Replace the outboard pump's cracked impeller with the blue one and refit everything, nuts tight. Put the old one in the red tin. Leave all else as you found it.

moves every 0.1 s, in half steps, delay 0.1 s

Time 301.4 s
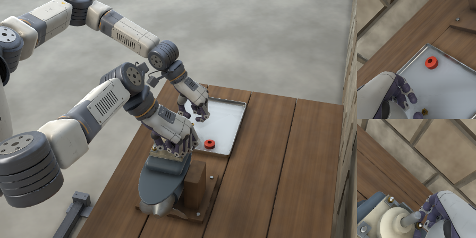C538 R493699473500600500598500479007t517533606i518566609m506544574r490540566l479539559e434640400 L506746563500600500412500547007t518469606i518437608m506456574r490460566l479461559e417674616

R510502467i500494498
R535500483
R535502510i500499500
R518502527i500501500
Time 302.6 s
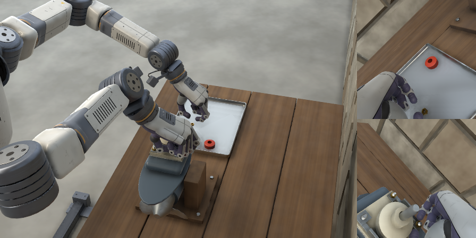C538 R493699472500600500600500500009t521532606i517569610m506544574r490540566l479539559e432642394 L505745563500600500412500547007t518469606i518437608m506456574r490460566l479461559e417674616

R518500477t497500500i502490496
R536498495i501496499
R531500514i499501500
R512502525e510494525
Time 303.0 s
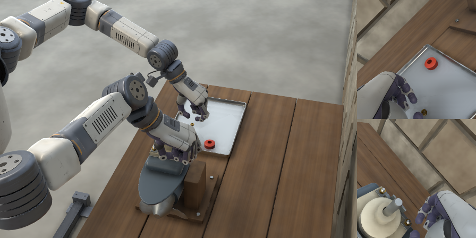C538 R497699468500600500600500501004t518532606i519559607m506544574r490540566l479539559e433643395 L505745562500600500412500547007t518469606i518437608m506456574r490460566l479461559e417674616

R491500519
R479500512i500501501
Rt505500501
R494498504t503500500
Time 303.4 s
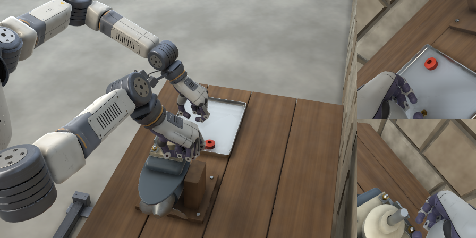C538 R496699471500600500600500501004t516533606i518561607m507544574r490540566l479539559e433642396 L505745562500600500412500547007t518469606i518437608m506456574r490460566l479461559e417674616

Rt501500500
R500500498t499500500
hold
hold
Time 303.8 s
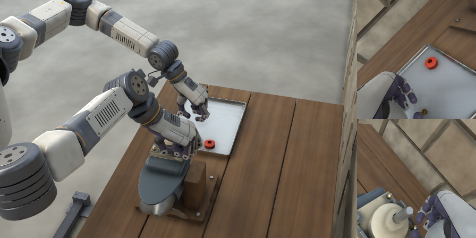C538 R495699471500600500600500501005t518533606i518561608m506544574r490540566l479539559e433642396 L505745562500600500412500547007t518469606i518437608m506456574r490460566l479461559e417674616

R500492502
R500484500
R500472500
R498466496
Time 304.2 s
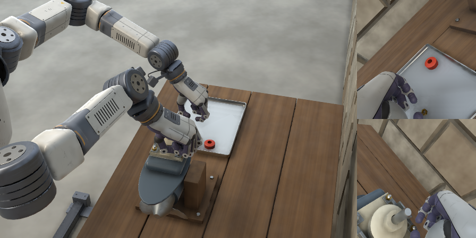C538 R495697471500600500600500501005t517533607i518561608m506544574r490540566l479539559e433640396 L505745562500600500412500547007t518469606i518437608m506456574r490460566l479461559e417674616

R491470483500504500500 L500504500500506500500
R483474463500508500500 L500510500500512500500
R466474446500512500500 L500512498500514500500
R450474439500514500500 L500510498500514500500
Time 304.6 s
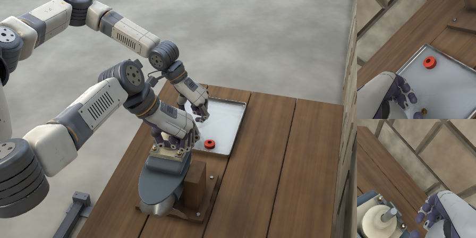C538 R492690466500600500600500497005t517533607i518561608m506544574r490540566l479539559e428636390 L505747562500600500414500552007t518469606i518437608m506456574r490460566l479461559e418674615

R437474438500516500500 L500512498
R432476441500518502500 L500516500
R428478443500518502500 L500516502
R428478443500516502500 L500512502
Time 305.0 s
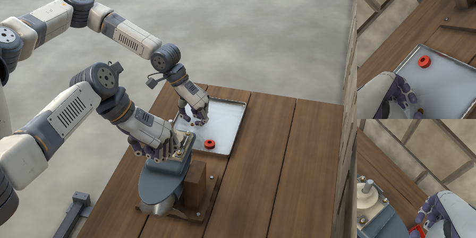C538 R479684452501600500599500484005t517533607i518561608m506544574r490540566l479539559e418633378 L505750562500600500417500556007t518469606i518437608m506456574r490460566l479461559e418675615

R430480445498516502500
R434480449498516502500e449484460
R447484460500512500500e456486469
R462490469500508502500
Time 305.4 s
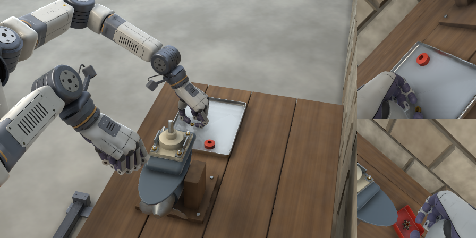C538 R464680441501600500596500473005t517533607i518561608m506544574r490540566l479539559e407630369 L505750562500600500417500556007t518469606i518437608m506456574r490460566l479461559e419675615

R481496483498504502500
R496498494
hold
hold
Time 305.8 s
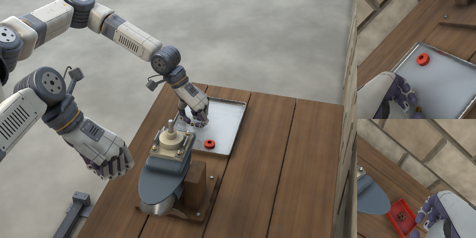C538 R460679437500600500595500470005t517533607i518561608m506544574r490540566l479539559e405630367 L505751562500600500417500556007t518469606i518437608m506456574r490460566l479461559e419675615

Lt500495500i501505500
hold
Li501505500
Li500505500
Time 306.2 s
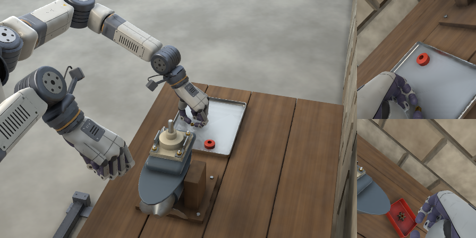C538 R460679437500600499595500470005t517533607i518561608m506544574r490540566l479539559e405630367 L505751562500600500417500556001t518465606i519441608m506456574r490460566l479461559e419675615

Lt500499500i500505500
Lt500501500i500503500
Lt500500498i500502498
Lt501497497i501503497m500500497r500500497l500499498
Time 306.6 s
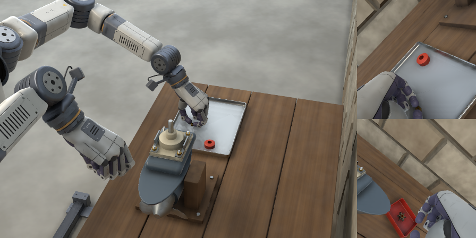C538 R460679437500600499595500470005t517533607i518561608m506544574r490540566l479539559e405630367 L505750562500600500417500556000t517465607i519445609m506456574r490460566l479461559e419675615

Lt501496497i501504497l501500497
Lt501494498i501505498m500500497r500500497
Lm500500497r500500497l501500498
Lm500500497r500500497l500500498
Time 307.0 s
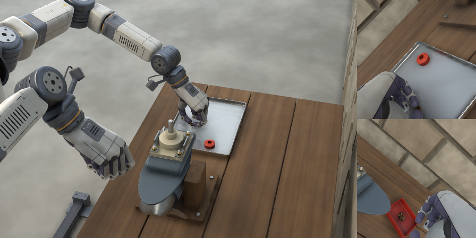C538 R460679437500600499595500470005t517533607i518561608m506544574r490540566l479539559e405630367 L505751562500600500417500556000t518465606i519445608m506456571r490460563l479461556e419675615

Li501506497m500500497l500500498
Lm500500497r500500497l500500498
L500494500
L500488500m500500497r500499497l500499498
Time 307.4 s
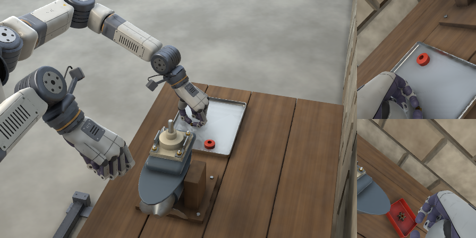C538 R460679437500600499595500470005t517533607i518561608m506544574r490540566l479539559e405630367 L505750562500600500417500556000t518465606i519445608m507456567r490460560l479461554e419675615

L500474500
L500460498
L497448492500498500500m500499498r500499499l500499499
L495438484500494500500
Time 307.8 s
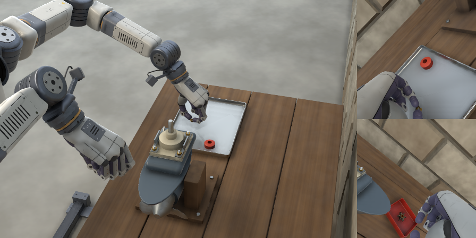C538 R461679437500600499595500470005t517533607i518561608m506544574r490540566l479539559e405630367 L505744562500600500417500555000t518465606i519445608m507456564r490459558l478460552e417673616

L493418480500490500500
L490404475500486502500r499499499l500499499
L490396469500484500500
L489396465500484500500
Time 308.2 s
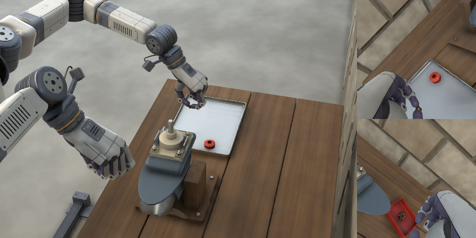C538 R460679437500600499595500470005t517533607i518561608m506544574r490540566l479539559e405630367 L504725557500600500412500548000t518465606i519445608m507455563r490458557l478458551e416670617

L486404451500486500500
L483416431500486502500e539490483
R500500500 L478434415500484502500e552490472
L475448406502484500500e562490466
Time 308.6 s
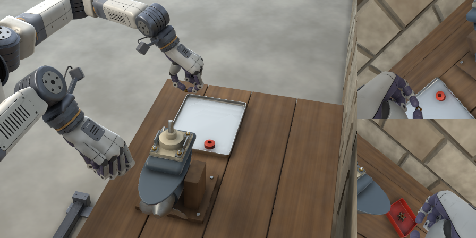C538 R460679438500600499595500470005t517533607i518561608m506544574r490540566l479539559e405630367 L500705545500600500407500538000t518465606i519445608m507455563r490458556l478458551e423668613

L473456400500486500500e567494457
L473458400500486500500
L473462398500484502500
L473466398500484502500
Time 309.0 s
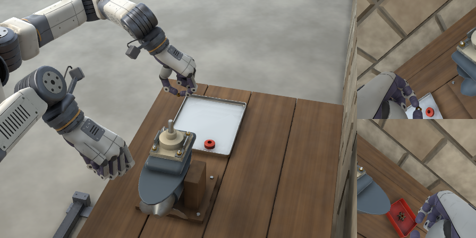C538 R460679438500600499595500470005t517533607i518561608m506544574r490540566l479539559e405630367 L495695523500600500404500527000t518465606i519445608m507455563r490458556l478458551e439666601

L473478398500486500500
L471490400500488500500e566486417
L474500418500488500500e553486422
L482504439500490500500e536490441
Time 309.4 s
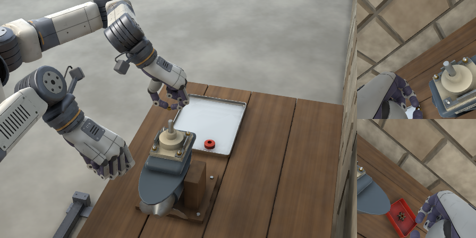C538 R460679437500600499595500470005t517533607i518561608m506544574r490540566l479539559e405630367 L489691501500600500401500517000t518465606i519445608m507455563r490458556l478458551e454663584

L490512467
L497518490
L500518500
L500514502
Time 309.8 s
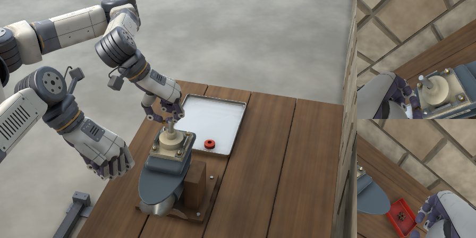C538 R460679437500600499595500470005t517533607i518561608m506544574r490540566l479539559e405630367 L487694495500600500401500513000t518465606i519445608m507455563r490458556l478458551e456664580

hold
hold
hold
hold
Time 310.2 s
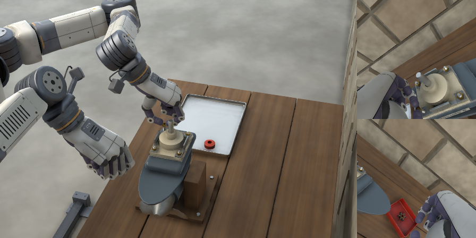C538 R460679437500600499595500470005t517533607i518561608m506544574r490540566l479539559e405630367 L487695495500600500401500513000t518465606i519445608m507455563r490458556l478458551e456664580

L500502500
L500504498
L500506498
L500508498
hold
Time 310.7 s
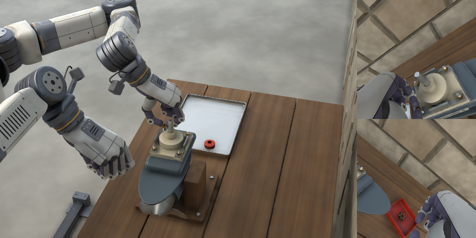C538 R460679437500600499595500470005t517533607i518561608m506544574r490540566l479539559e405630367 L487696495500600500401500513000t518465606i519445608m507455563r490458556l478458551e456665580

hold
hold
L500504500
L500506500
hold
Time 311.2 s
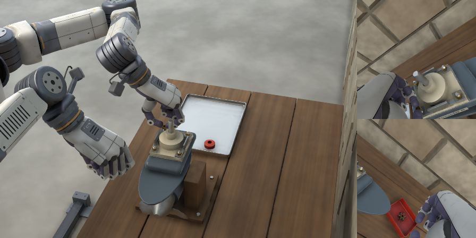C538 R460679437500600499595500470005t517533607i518561608m506544574r490540566l479539559e405630367 L487697495500600500401500513000t518465606i519445608m507455563r490458556l478458551e456665580

hold
hold
Lt500497498i500503498
Lt500500499i500501500
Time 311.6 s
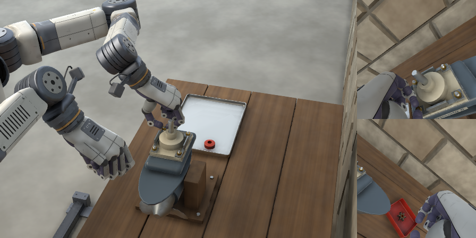C538 R460679437500600499595500470005t517533607i518561608m506544574r490540566l479539559e405630367 L487697495500600500401500513000t518465606i519445608m507455563r490458556l478458551e456665580

Lt500502500i500498500
Lt500504500i500495500
Li499494500m500500501
Lt500501500i499495500m500501505r500500502l500500503
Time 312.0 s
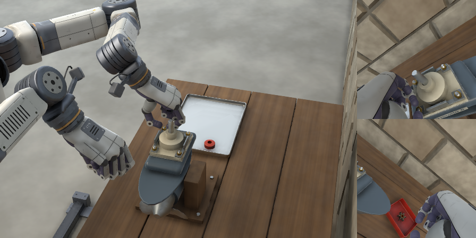C538 R460679438500600499595500470005t517533607i518561608m506544574r490540566l479539559e405630367 L487697495500600500401500513006t518469606i518441608m507455563r490458556l478458551e456665580

Lt500499500m500500506r500501506l501502505
Lm500500506r500501505l501503505
Lm500500506l501502504
Lm500500502r500500502
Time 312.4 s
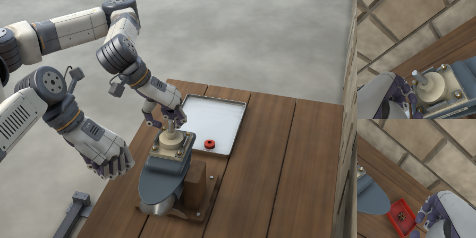C538 R460679438500600499595500470005t517533607i518561608m506544574r490540566l479539559e405630367 L487697495500600500401500513006t518468606i518438608m507456570r490459562l478461556e456665580

L498502500500496500500m500500502r500500502l500500502
L498504500500488500500m500500502
L498506500500484500500r500500502l500500502
L498506500500482500500r500500502
